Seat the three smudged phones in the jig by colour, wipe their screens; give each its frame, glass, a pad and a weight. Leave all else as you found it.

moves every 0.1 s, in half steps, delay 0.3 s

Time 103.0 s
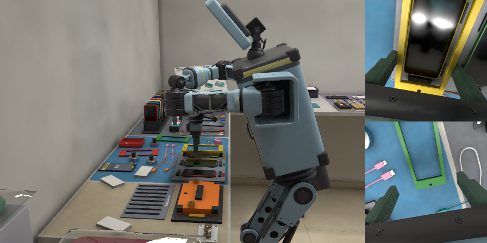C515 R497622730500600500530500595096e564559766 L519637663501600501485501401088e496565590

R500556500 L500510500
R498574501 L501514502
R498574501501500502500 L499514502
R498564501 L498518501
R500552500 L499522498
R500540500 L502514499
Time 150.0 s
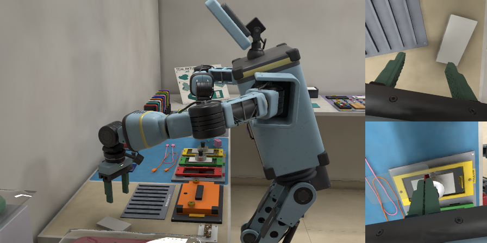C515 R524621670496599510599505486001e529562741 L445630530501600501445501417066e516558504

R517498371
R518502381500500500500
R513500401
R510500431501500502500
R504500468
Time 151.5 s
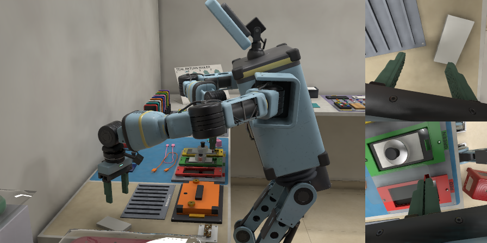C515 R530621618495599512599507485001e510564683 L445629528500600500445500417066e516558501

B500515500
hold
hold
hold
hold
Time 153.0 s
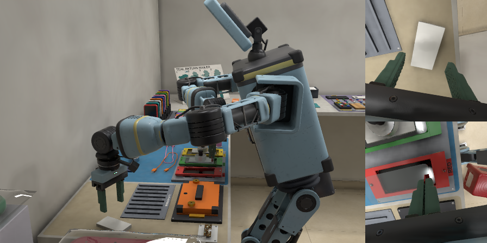C515 R528627605495599512599507485001e509568671 L443629515500600500445500417066e514558488

hold
R500500500
R499500498498500499500 L500506500
R499508498 L500528500
R500514500 L500554500
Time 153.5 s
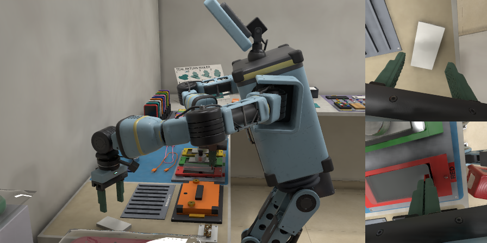C515 R529634605495599512599507485001e509572671 L443629515500600500445500417066e514558488

R503512497 L501560502
R504508493 L500552500
R505506495495500497500 L500542500
R502508499491500496500 L500534500
R499508502484500496500 L500520500
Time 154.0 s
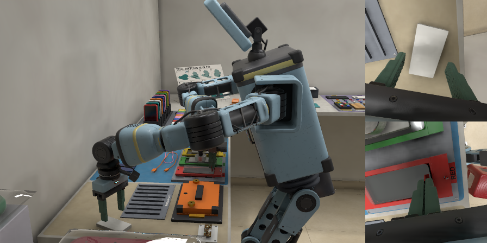C515 R529636605496599511599506485001e509573672 L443639515501600500445501417066e513562490

R497508505484500496500
R499504502489500497500
hold
hold
L500500500500500500480
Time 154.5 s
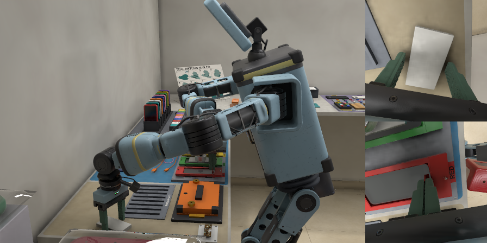C515 R529638605499600502599502485001e510576677 L443646515500600500445501417066e512565491

hold
hold
hold
hold
L500500500500500500491
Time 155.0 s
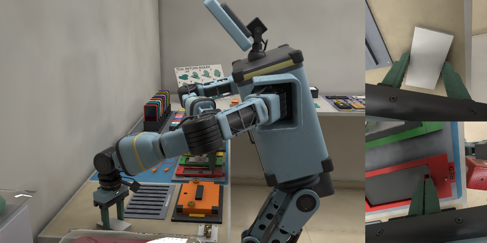C515 R529638605499600500599501485001e510576679 L443646515500600500445501417053e512565491

hold
hold
R500500500500500500514
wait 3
R499480502 L500480500
R493444504 L500444500
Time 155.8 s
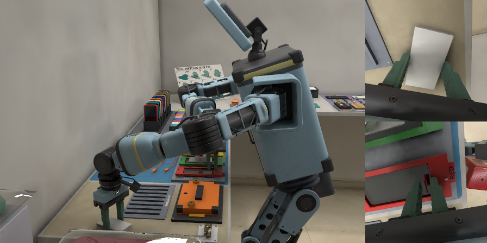C515 R529638605499600500599501485015e510576678 L443646515500600500445500417053e512565491

R471428516 L512416515500512500500
R440438537 L534414543500534500500
R411460555499500498523 L551436567500556500500e521470480
R395482564 L565468586499570498500e513480488
R389498565 L574494596499580498500e503492497
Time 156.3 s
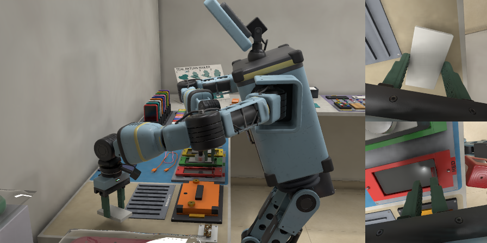C515 R525627607499600500599501485015e509571681 L445633517500600500439500421053e514561489

R389502565 L576502598499582498500e500498500
R389502565501498502500 L576502596502580499500e493498506
R390502567 L576500598502582499500e483498515
R390502567 L576500598499582498500e475498523
R389500565 L576500596500580500500e469498531
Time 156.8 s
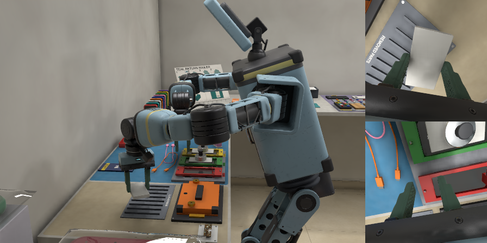C515 R497624625500600500599500485038e512566698 L464627540500600500403500476053e517556486

R389500565 L574500596502580499500e463496541
R391504565 L576502596499580498500
R389500563 L574498596500580500500
R389502565 L576502598500580500500
R407512554 L576502596501580498500e450498582
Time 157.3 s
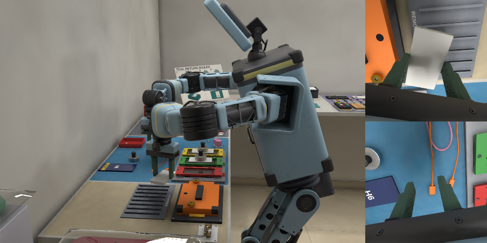C515 R467624643500600500599500486038e514565704 L484627566500600500413500550053e510556493

R435528536 L576500596499580498500e449496595
R465532518 L576500596500580500500e453498604
R487518506 L576500596502580499500e460502614
L563510580501566498500
R501502498 L543532553499544498500
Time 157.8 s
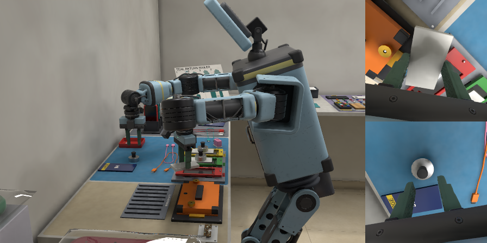C515 R444627657501600500599499486038e511566695 L505627592500600500471500596053e497555514

L521534525500522500500
L506520509
hold
hold
L499498498500500500500
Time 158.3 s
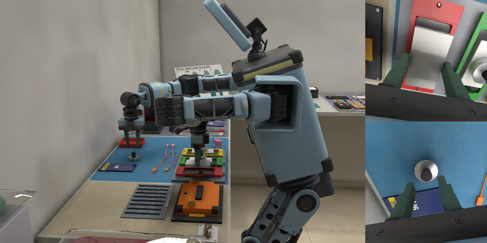C515 R443629658500600500599500486038e511567694 L517633607501600500515500599053e490559536

hold
L500500500
R500510500 L500506500
R500528500500498500500 L499518498
R501538502 L499528498
R500536500 L502530499
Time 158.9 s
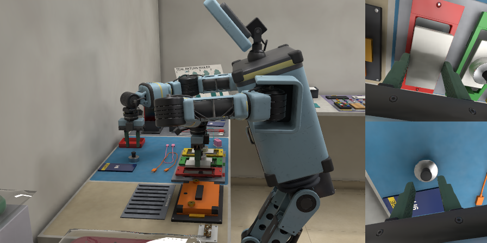C515 R443629657500600500599500486038e511567694 L517633607501600500515500599053e490559536

R500532500 L500524500
R500532500 L500518500
R500524500 L500510500
R500512500 L500504500
hold
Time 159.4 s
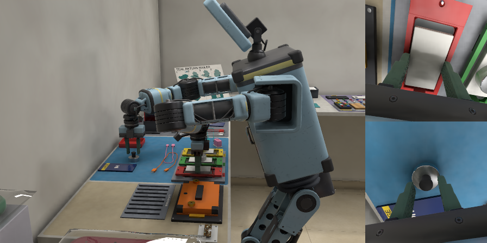C515 R444638658500600500599500487038e511571692 L517639606501600500515500599053e490564536

L500500500
R500500500501500502462
hold
R501500502500500500500
hold
hold
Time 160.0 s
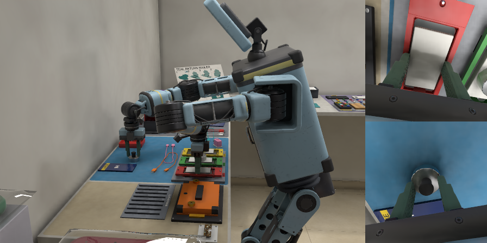C515 R443640657500600500599501487037e511573692 L517640606501600500515500599053e490564536

hold
hold
hold
L500500500500500500513
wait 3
R500478500 L497482497
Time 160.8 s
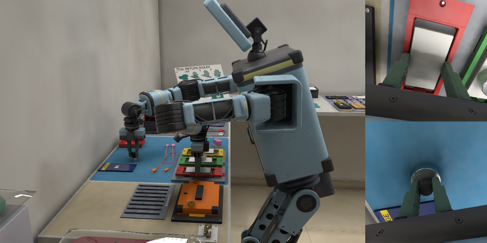C515 R444640658499600500599501487021e511573692 L517640606501600500515500599053e490564536

R501440498 L494450487
R522414482 L481438462
R557418460 L464456427e523460409
R587446439 L451480401e537472384
R601474427 L444492391e550484377
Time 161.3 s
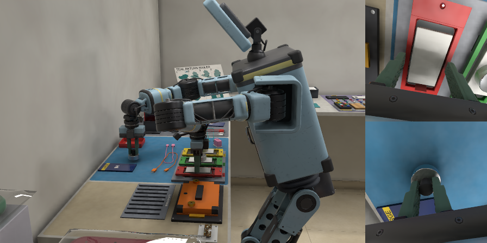C515 R444635658500600500599500487021e511570693 L516635605501600500515500599066e490561534

R610496423 L444500391e557494383
R612498422 L444500391e566496391
R610496423 L444498393e570496405
R613498420 L444500391e571498417
R614500422 L451502401e563500433
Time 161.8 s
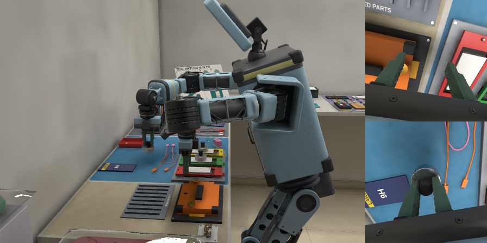C515 R465623642499600500599501487021e513565702 L503629581501600501515499599066e501555505

R612498422499498498500 L460500420499500502500
R608498423 L474500451
R610498423 L488500480
R592512436e490508441 L497500497
R561532459e495516458
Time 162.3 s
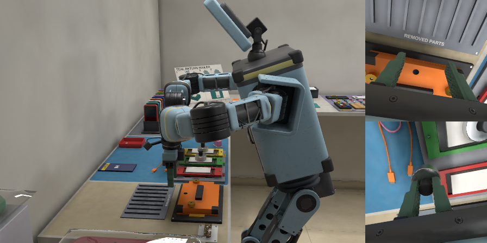C515 R494623621499600500599501487021e512566696 L490629554500600501515499599066e518555485

R530536480
R511520493
hold
hold
hold
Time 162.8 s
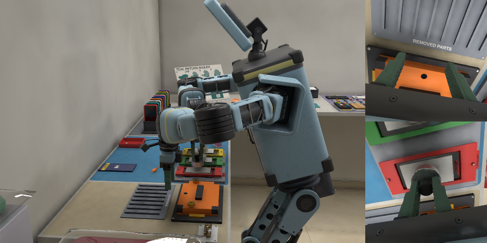C515 R514629607499600500599501488021e509569683 L488630552500600500515500599066e520555484

R500506500
R500514500501498502500 L500500500
R500518500
R500512500
R500506500
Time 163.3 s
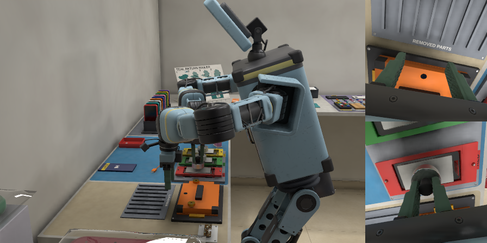C515 R514630607499600500599501488021e509570683 L488629552500600500515500599066e520555484

hold
hold
R500500500500500500517
hold
hold
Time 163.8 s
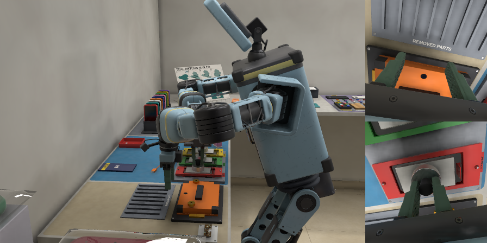C515 R514633607498600500599502488021e510571683 L488629552500600500515500599066e520555484

hold
R500496500
R500468500
R500436500
R500408500499500498500
R501398502
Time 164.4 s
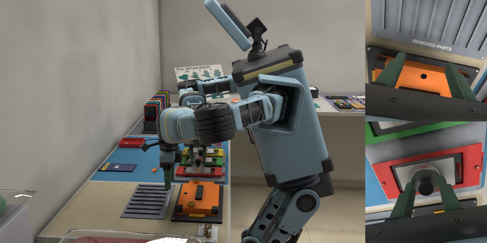C515 R514632607498600500599502488038e510571683 L488629552500600500515500599066e520555484

R499412502
R500436500
R500466500499500498500
hold
hold
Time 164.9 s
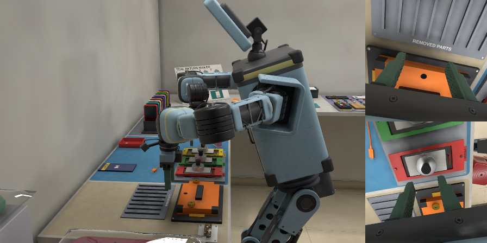C515 R514610607499600500599501488038e509560683 L488629552500600500515500599066e520555484

hold
hold
hold
hold
hold
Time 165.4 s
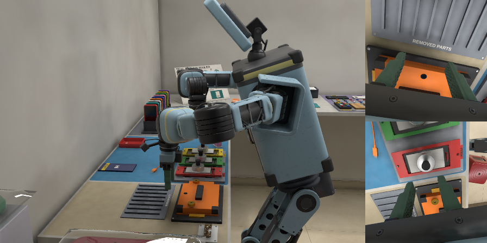C515 R515606607500600500599500488038e509557683 L488629552500600500515500599066e520555484

hold
hold
hold
hold
hold
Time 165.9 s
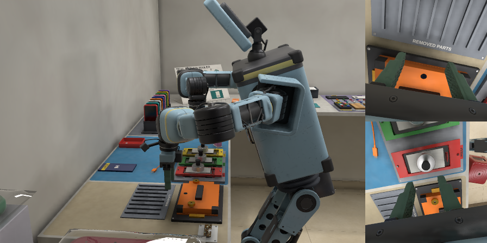C515 R515606607500600500599500488038e509558683 L488629552500600500515500599066e520555484

done
